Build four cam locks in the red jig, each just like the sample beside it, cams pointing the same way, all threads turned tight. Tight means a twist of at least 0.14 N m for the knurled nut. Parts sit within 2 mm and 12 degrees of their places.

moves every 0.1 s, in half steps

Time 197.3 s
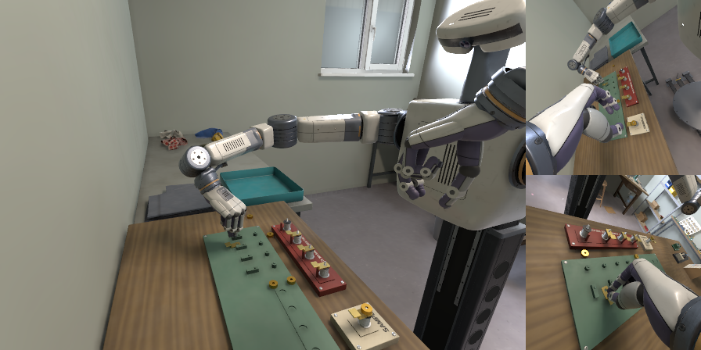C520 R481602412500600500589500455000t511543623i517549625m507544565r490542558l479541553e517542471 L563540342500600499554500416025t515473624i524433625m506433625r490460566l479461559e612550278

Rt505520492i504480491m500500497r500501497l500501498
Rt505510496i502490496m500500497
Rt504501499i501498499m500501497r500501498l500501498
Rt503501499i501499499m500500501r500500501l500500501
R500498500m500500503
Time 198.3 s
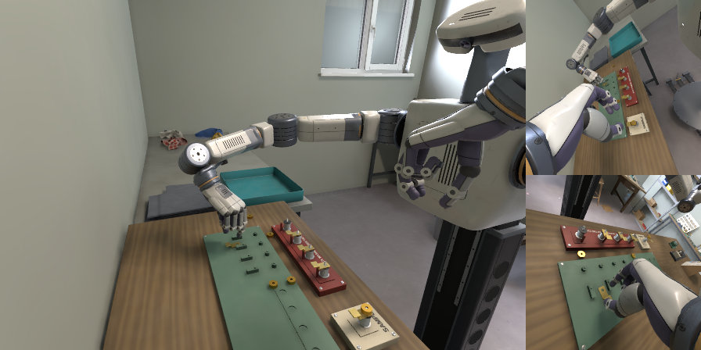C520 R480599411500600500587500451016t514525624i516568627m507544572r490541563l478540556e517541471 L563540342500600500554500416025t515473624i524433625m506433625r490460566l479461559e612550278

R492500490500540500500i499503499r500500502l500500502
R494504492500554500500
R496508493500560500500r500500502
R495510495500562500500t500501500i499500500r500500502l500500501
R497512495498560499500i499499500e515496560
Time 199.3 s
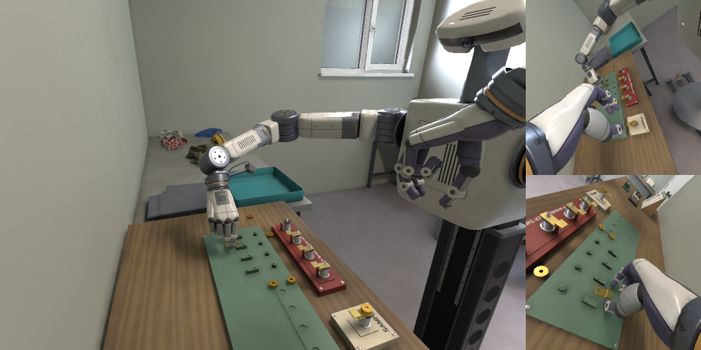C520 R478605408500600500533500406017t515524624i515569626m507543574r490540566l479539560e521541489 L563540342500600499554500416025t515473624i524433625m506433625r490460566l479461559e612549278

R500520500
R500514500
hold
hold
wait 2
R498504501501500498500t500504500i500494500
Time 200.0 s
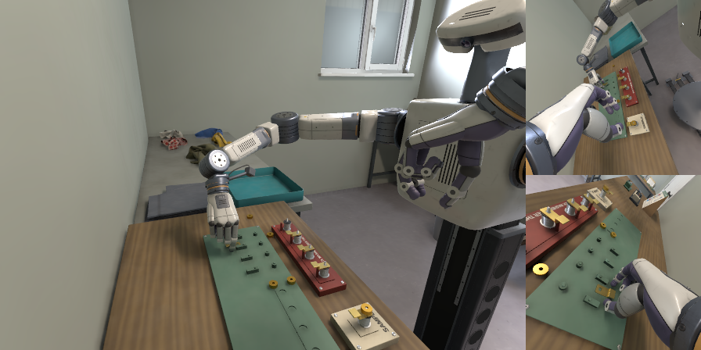C520 R479607408499600500533500406017t515524624i515569626m507543574r490540566l479539560e521542489 L563540342500600499554500416025t515473624i524433625m506433625r490460566l479461559e612549278

R495506503
Ri500494500
Rt500504500i501493499
Ri501493499
Rt500503500i501493499
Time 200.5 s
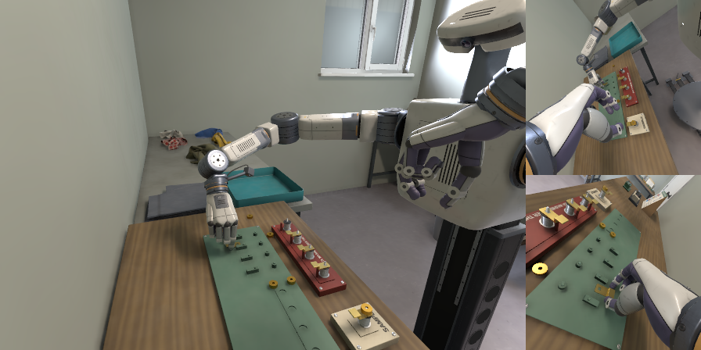C520 R478607408500600499533499406008t515530624i515562626m507543574r490540566l479539560e520542488 L563540342500600500554500416025t515473624i524433625m506433625r490460566l479461559e612549278

Rt500501500i500499500
Rt501503499i501496499r500500499l500500499
R499496502t501505499i501495498m500500497r500500497l500500497
R499482502t501506499i501493498
R499454502m500500497r500500497l501500497e500474506
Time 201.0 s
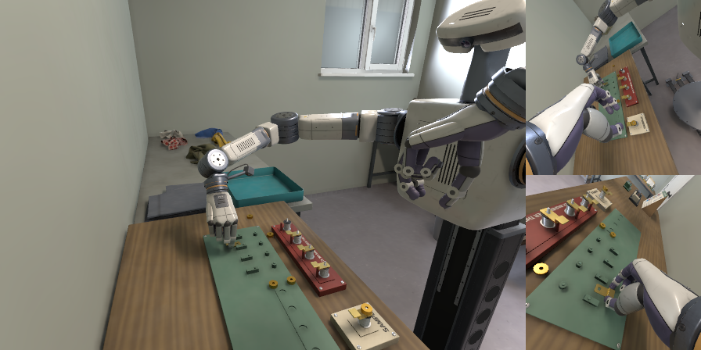C520 R478606409500600500533500406006t515530624i516560625m507543572r490540564l479539557e521542489 L563540342500600499554500416025t515473624i524433625m506433625r490460566l479461559e612549278

R505428504501502502500t500506499i501495499m500500497r500500497l501500497e501458513
R526418511503504505500m500500497l500501498e514448539
R554428523502506507500m500500497r500501497
R581454537504508507500
R597482546504508509500m500501498l500501499
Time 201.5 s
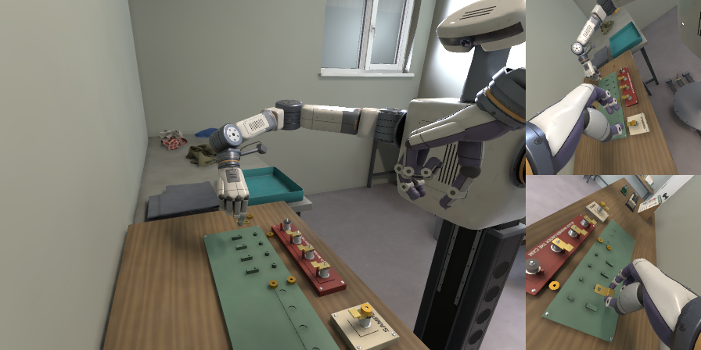C520 R487590413496600502529503404006t515531624i516560626m507544568r491541560l479540555e525532500 L563540342500600500554500416025t515473624i524433625m506433625r490460566l479461559e612549278

R605498548504508509500e552484589
R606502546504508509500e554486581
R598506542e552490568
R586510536501504502500
R554518523
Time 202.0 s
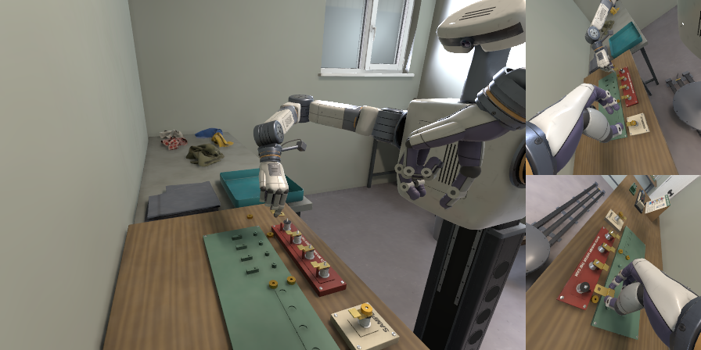C520 R512590424489599505523507403007t515531624i516560626m507545567r491541559l479541554e538529520 L563540342500600500554500416025t515473624i524433625m506433625r490460566l479461559e612550278

R526520511
R506516502
hold
R500502500
hold
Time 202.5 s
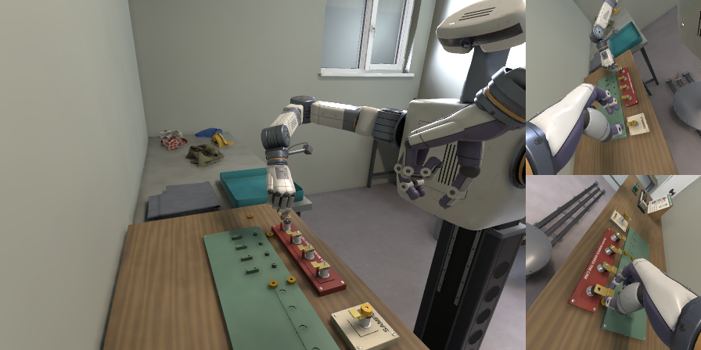C520 R515593425489599505523507403007t515531624i516560626m507545567r491541559l479541554e540530521 L563540342500600500554500416025t515473624i524433625m506433625r490460566l479461559e612549278

hold
hold
hold
R497502497
R495504496
R497506497
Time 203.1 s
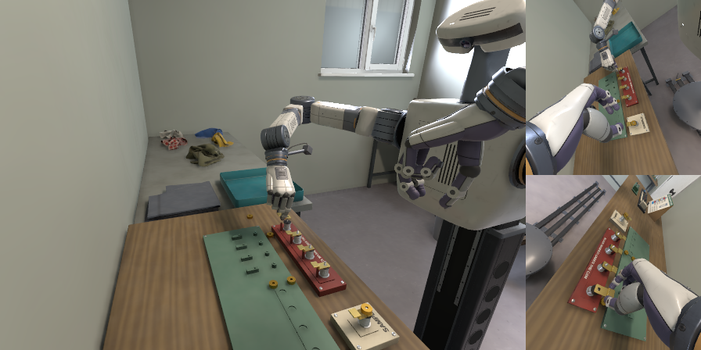C520 R514593425489599505523507403007t515531624i516560626m507545567r491541559l479541554e539530521 L563540342500600499554500416025t515473624i524433625m506433625r490460566l479461559e612549278

R498508499
R500510500
R500510500
R500508500
hold
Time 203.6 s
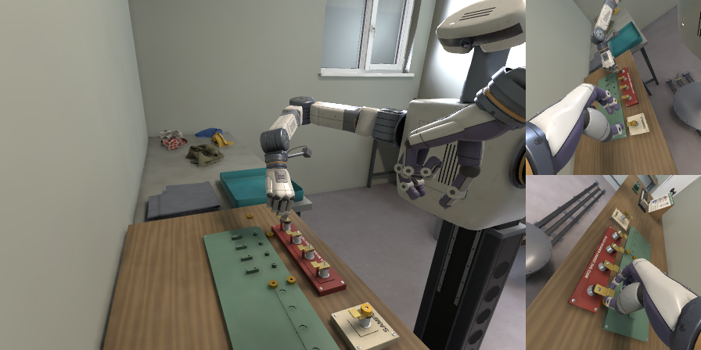C520 R514596425489599505523507403007t515531624i516560626m507545567r491541559l479541554e539531521 L563540342500600499554500416025t515473624i524433625m506433625r490460566l479461559e612549278

hold
Rt501505498r499501499
hold
hold
hold
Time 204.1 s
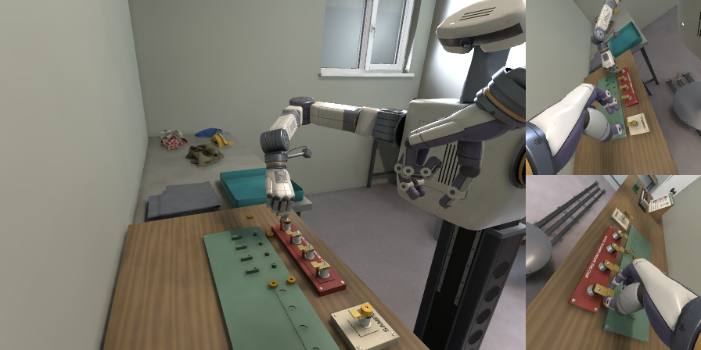C520 R514596425489599505523507403007t515531624i516560626m507545567r490542559l478541554e539531521 L563540342500600499554500416025t515473624i524433625m506433625r490460566l479461559e612549278

R507500498505500512500
R512500495507502519500
R512502495506502516500
R504506499502502507500
R497506503498510501500
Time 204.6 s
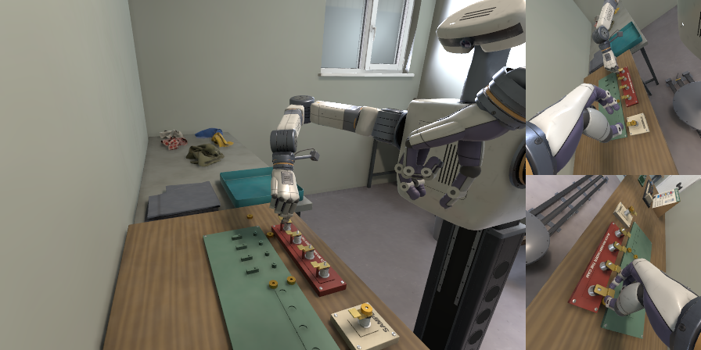C520 R516596425480598509521513403007t515531624i516560626m507545567r490542559l478541554e539530521 L563540342500600500554500416025t515473624i524433625m506433625r490460566l479461559e612549278

R492504506496512501500
R491502502500494500500
R494500498507474498500
R494500500499492496500
R492500506489522495500
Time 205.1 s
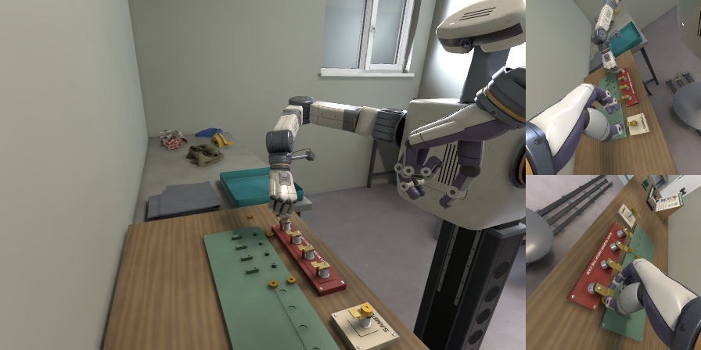C520 R514597425481598508525513404007t516531624i516560626m507545567r490542559l478541554e538531520 L563540342500600500554500416025t515473624i524433625m506433625r490460566l479461559e612549278

R498502506492510492500
R504502499497480489500e489498487
R502502494497480487500
R497502497493502488500
R499502502494512492500
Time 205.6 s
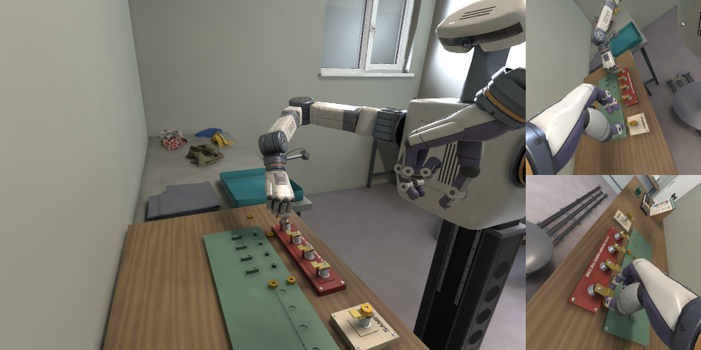C520 R514597425490599503526505403007t516531624i516560626m507545567r490542559l478541554e539532521 L563540341500600500554500416025t515473624i524433625m506433625r490460566l479461559e612549278

hold
hold
hold
hold
hold
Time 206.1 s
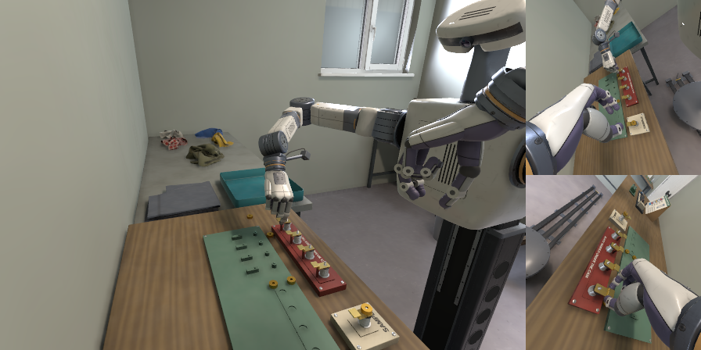C520 R514597425491600501522503403007t516531624i516560626m507545567r490542559l478541554e540532522 L563540342500600500554500416025t515473624i524433625m506433625r490460566l479461559e612549278

Rt501504499
Rt500502500i500498500
Rt500499500i500501500
Rt500498500i500503500
Rt500496500i500504500
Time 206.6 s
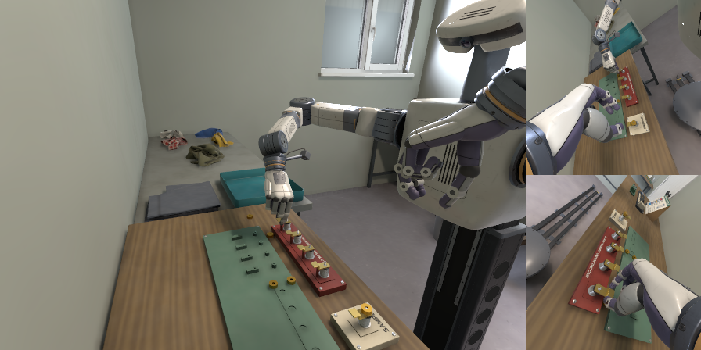C520 R514597425491600501522503403009t515529624i516561626m507545567r490542559l478541554e540532522 L563540342500600500554500416025t515473624i524433625m506433625r490460566l479461559e612549278

Rt500496500i500504500
Rt500498500i499505500m500500502r500500502l500500502
Rm500499505r500498503
Rr500498504
R500496500t500498501i500503500m500499504r500498503l500500502
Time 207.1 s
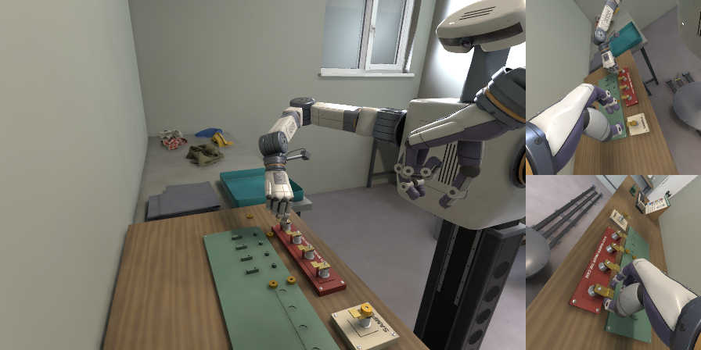C520 R514597425491600501522503403014t515526624i515568626m507544571r490540562l478541556e540532522 L563540342500600499554500416025t515473624i524433625m506433625r490460566l479461559e612549278

R500490500r500499503
R494480500t500498500m499500502r500500502l500500502
R484470500m499500502r500500502
R471480500499496496500
R463506500496490491500r500501501l501499501
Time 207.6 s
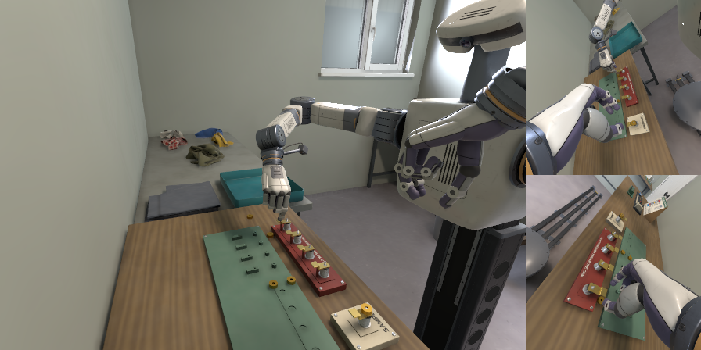C520 R511593425492600501523503403018t515524624i516570626m506543574r490539565l478541558e539531521 L563540342500600499554500416025t515473624i524433625m506433625r490460566l479461559e612549278

R465538501493486488500
R477556502493484488500
R489564501494488490500l500499501
R498556499497494495500e491518489
R500546500
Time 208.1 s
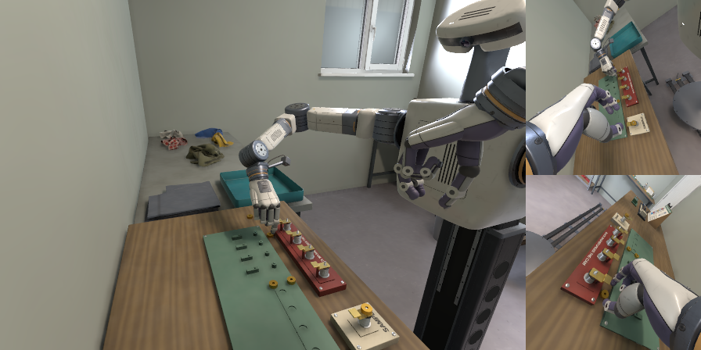C520 R506605425501600496533496406018t515524624i516570626m506543574r490540566l478539559e535537517 L563540342500600499554500416025t515473624i524433625m506433625r490460566l479461559e612549278

R502532501
R500520500
R500508500
hold
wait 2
Rt499500501
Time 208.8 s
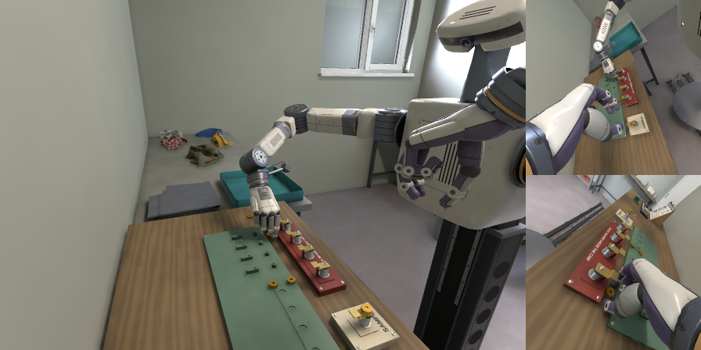C520 R507609425501600496533496406018t515524624i516570626m506543574r490540566l478539560e535539516 L563540342500600499554500416025t515473624i524433625m506433625r490460566l479461559e612549278

hold
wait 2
R498508499t499507500i499494500
R496512499t500507500
R497512497501500498500i500493499
Rt499509499i501493500
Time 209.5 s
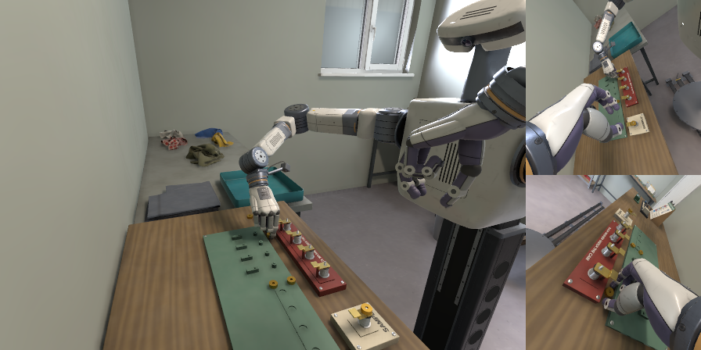C520 R506609425501600497533497406013t517525626i515564625m506543574r490540566l478539560e534539515 L564540342500600499554500416025t515473624i524433625m506433625r490460566l479461559e612549278

Rt499510499i501494500
Ri500495500
Rt498509499i500493500
R502510501t499508498i501495499
R500502500t499512496i501491496m500500497r500500497l501501498
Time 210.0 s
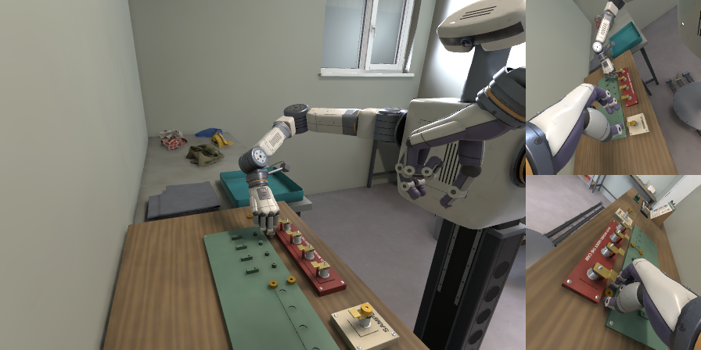C520 R506609425501600497533497406007t516529626i516559627m506543574r490540566l478539560e534538515 L564540342500600499554500416025t515473624i524433625m506433625r490460566l479461559e612549278

R500486500t500513496i502491496
R500454500498498499500m500500497r500500497l501501497
R505422497498496499500t501510497m500500497r500500497e506472508 Le500498500
R517414476498488499500m500500497l500500498e494468492
R533424447500480500500m500500497r500500497l500500498e479470471
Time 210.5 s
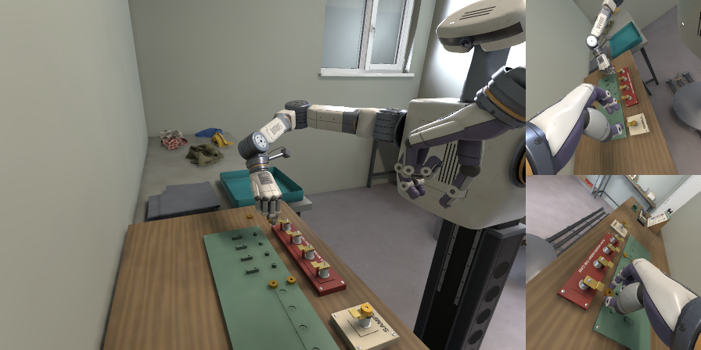C520 R508595422502600496538496408006t516531625i516559626m506544569r490540561l479540556e534534516 L563540342500600499554500416025t515473624i524433625m506433625r490460566l479461559e612549278

R549456420500472500500e463480446
R560484404500468500500m500500497r500501497l500501498e455488430
R566498398500466500500e451496414
R566500398500466500500m500500497r500501497l500501498e452498402
R566500398500468500500e458498397
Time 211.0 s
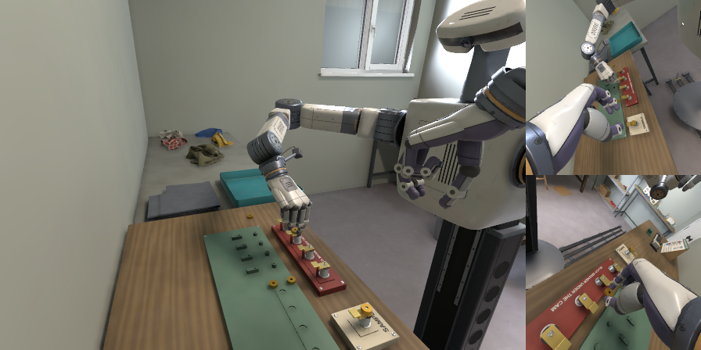C520 R524591398502600497562496422006t516531625i516559626m506544565r490541557l478541553e524531497 L563540342500600499554500416025t515473624i524433625m506433625r490460566l479461559e612549278

R565502400500470500500m500501497r500501498l500501498e464502397
R559502406500476500500e473504403
R551506419498484499500e482504416
R536514446e490506445
R518518472
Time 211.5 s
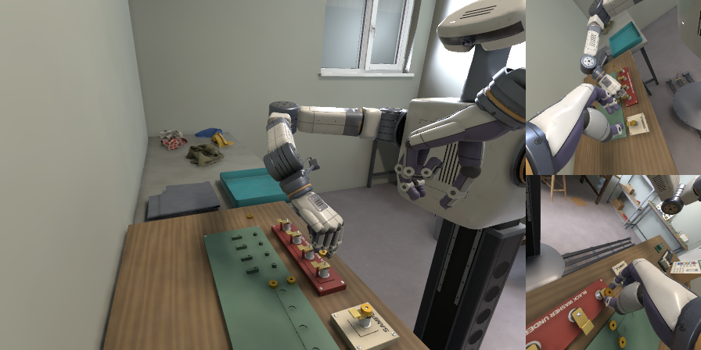C520 R536593379503600497573496432006t516531625i516559626m506545563r490542556l478542551e517532475 L563540342500600500554500416025t515473624i524433625m506433625r490460566l479461559e613549278

R507514491500500500500
Rt502510498r499501500
hold
hold
hold
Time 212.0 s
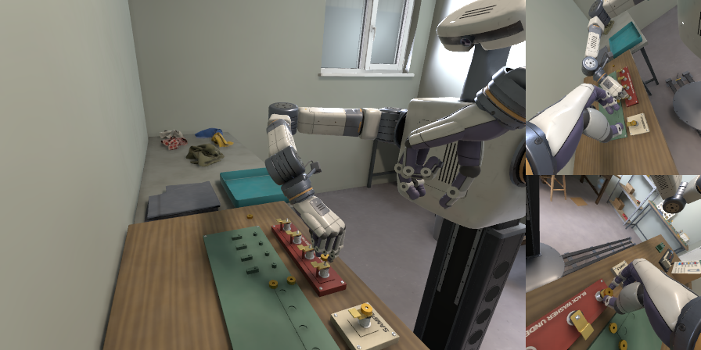C520 R537594378503600497574496432007t517531625i516559626m506545563r489543556l478542551e517533473 L563540342500600500554500416025t515473624i524433625m506433625r490460566l479461559e613549278

hold
R501502498494500500500
R501506496490500499500
R501508498
R500508500
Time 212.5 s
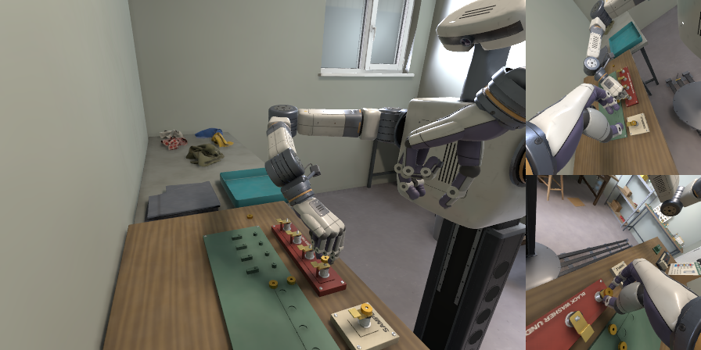C520 R537595378503600493574493433007t517531625i516559626m506545563r489543556l478542551e517535475 L563540342500600499554500416025t515473624i524433625m506433625r490460566l479461559e613549278

R500508500
R500510500
R500508500
R500506500
R500504500
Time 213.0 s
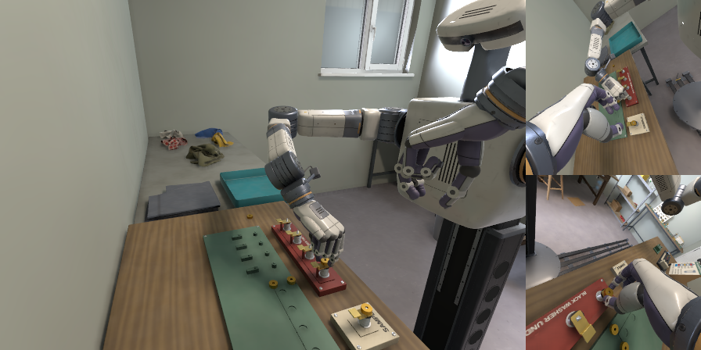C520 R537597378503600493573493433006t517531625i516559626m506545563r489543556l478542551e517536475 L563540342500600499554500416025t515473624i524433625m506433625r490460566l479461559e613549278

hold
hold
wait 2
Rt500505499i500495499
R500502500501502498500t500499500i500499500
R500496500t500498500i500502500
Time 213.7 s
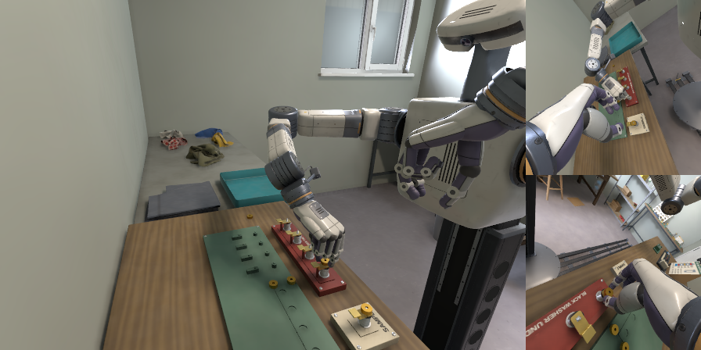C520 R537597377504600493573492432008t517530625i516560626m506545563r489543556l478542551e517536475 L563540342500600499554500416025t515473624i524433625m506433625r490460566l479461559e613549278

R497486503500500500500t500496500i500504500
R489472518t500491499i500511499m500500502r500499502l500499501
R477464537t499494499i499509499m500497504r500499504l501498505
R462474564500504500500t498497499m500499507l500499503e513484564
R449488586500508500500i499501500m500500506r500499506l501499505e520488578
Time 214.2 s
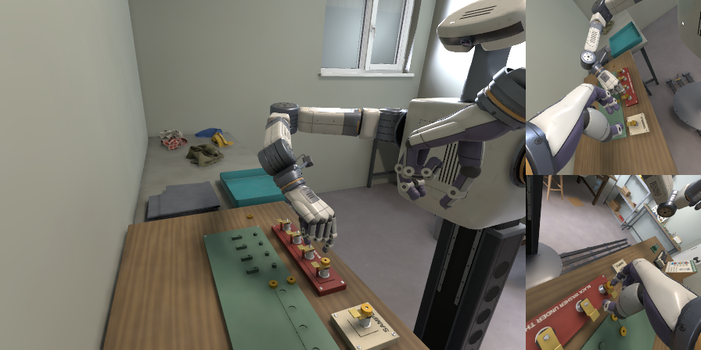C520 R531591387503600493572493431019t516523624i515571625m506543568r490542560l478541555e519533482 L563540342500600500554500416025t515473624i524433625m506433625r490460566l479461559e613549278

R442498596502514499500t499501500m500501506l501499504
R440500598502518499500m500500502r500499504
R442500598502520499500m500500502l501499502
R442500598502520501500m500500502r500500502e540498582
R440500596502520501500l500500501e539498571
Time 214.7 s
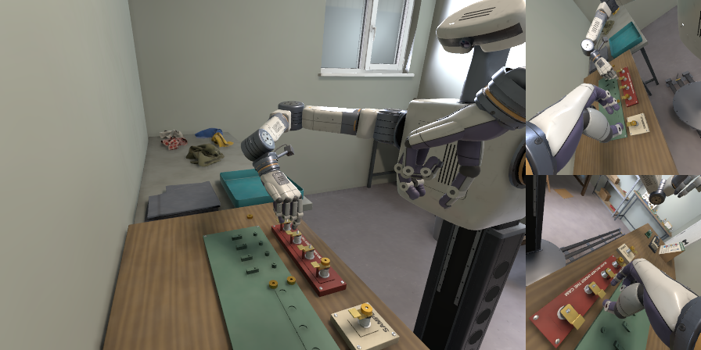C520 R516591411503600493560493420018t515523624i515571625m506543573r490541565l479539559e527534504 L563540342500600500554500416025t515473624i524433625m506433625r490460566l479461559e612549278

R440500598502520501500r500500501e540498565 Le505496497
R442502598504518499500e540502559
R440500598504520499500e536502549
R438498595502520501500e535500545 Le495502503
R440502596502520501500e534502541
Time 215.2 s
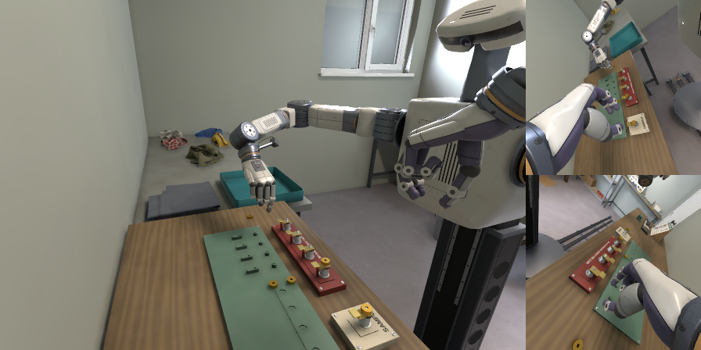C520 R501591436502600495545494411018t515523624i515571625m506543573r490541566l478539560e537534518 L563540342500600500554500416025t515473624i524433625m506433625r490460566l479461559e613549278

R442504598502518501500e530504533
R444512590502518501500e524504525
R456542571502516501500
R473572544502512501500
R488582520
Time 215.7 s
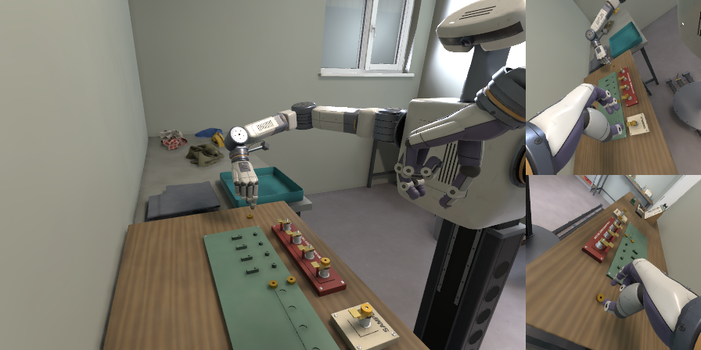C520 R490601453501600495533495406018t515523624i515571625m506543573r490541566l478539560e542537524 L563540342500600499554500416025t515473624i524433625m506433625r490460566l479461559e613549278

R496568507502502501500
R498548499
R501530498
R501514498
R500506500
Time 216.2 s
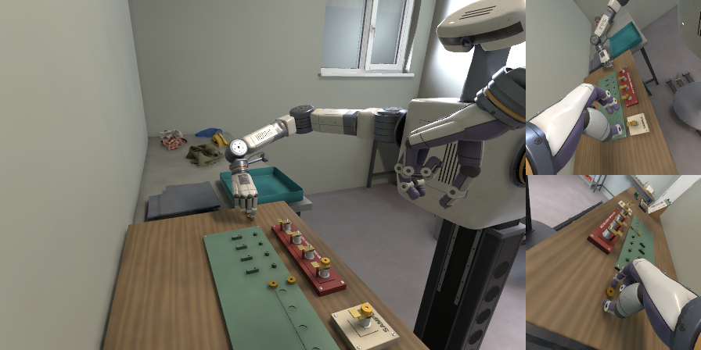C520 R490609454501600496533496406018t515523624i515571625m506543573r490541566l478539560e541540523 L563540342500600499554500416025t515473624i524433625m506433625r490460566l479461559e613549278

hold
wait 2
R501506498t500504500i500495500
R499508498
Ri500494500
R501510498t499505500i500494500
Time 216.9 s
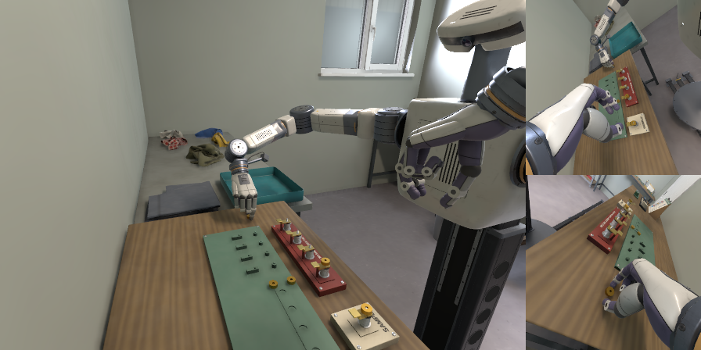C520 R490609454501600497533497406015t516524624i515565626m506543573r490541566l478539560e541540523 L564540342500600499554500416025t515473624i524433625m506433625r490460566l479461559e613549278

R501510498499500498500i500494500
Rt499500500i501494500m500500501
Ri501494500
R501508498i501494500
R501498498t499501500i501494500
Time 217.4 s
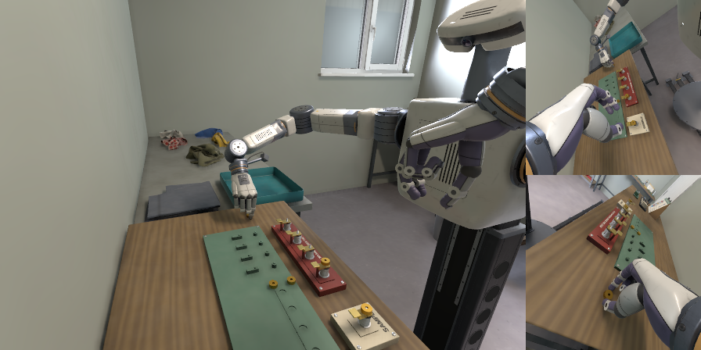C520 R490609453501600497533497406011t516524625i516557626m506543574r490541566l478539560e540540523 L563540342500600500554500416025t515473624i524433625m506433625r490460566l479461559e613549278

R501484498i501494500
R501452498498498499500t499505499i500496498e503482505
R505424495500496500500t501510498i501492497m500500497r500500498l501500498e504470507
R520414479500488500500t501512497i501493496r500500497
R539426455500480500500i501495497m500500497l501500497
